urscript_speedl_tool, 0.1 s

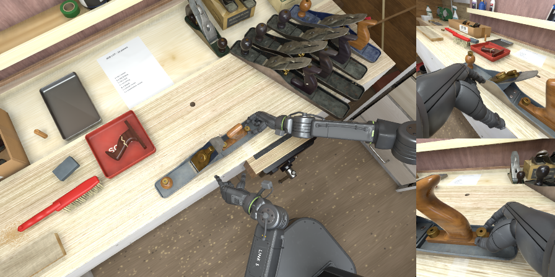R 134 937 345, -65 71 -28, -39 0 92, 8, tips 14 26 105, 12 56 106, 6 37 54, -8 35 49, -18 35 44. L 56 874 156, -6 67 74, 100 -1 9, 53, tips 13 7 104, 13 -82 106, 6 -37 62, -9 -34 55, -18 -33 50. Base. Camera 968, -1 95 31, 100 1 0

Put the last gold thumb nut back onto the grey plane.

speedl(in_tool([-0.012, -0.005, -0.019, -0.26, -0.05, 0.32]), a=5) # right
rq_move(224) # right
set_thumb([0.000, -0.020, 0.001]) # right
set_index([-0.003, 0.010, 0.002]) # right
set_middle([0.000, 0.000, 0.000]) # right
set_ring([0.000, 0.000, 0.000]) # right
set_little([0.000, 0.000, 0.000]) # right
speedl(in_tool([0.000, 0.000, 0.000, 0.00, 0.00, 0.00]), a=5) # left
rq_move(87) # left
set_thumb([0.000, 0.000, 0.000]) # left
set_index([0.000, 0.000, 0.000]) # left
set_middle([0.000, 0.000, 0.000]) # left
set_ring([0.000, 0.000, 0.000]) # left
set_little([0.000, 0.000, 0.000]) # left
set_base([0.000, 0.000, 0.00])
